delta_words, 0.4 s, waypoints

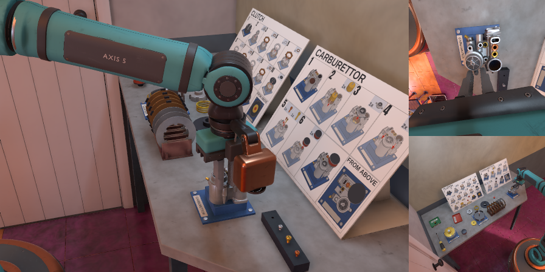R 42 485 655, 0 100 0, 91 0 41, 17. Camera 581, 0 50 87, 100 0 0

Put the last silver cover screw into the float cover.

R right 4 up 21 near 3 ccw 1
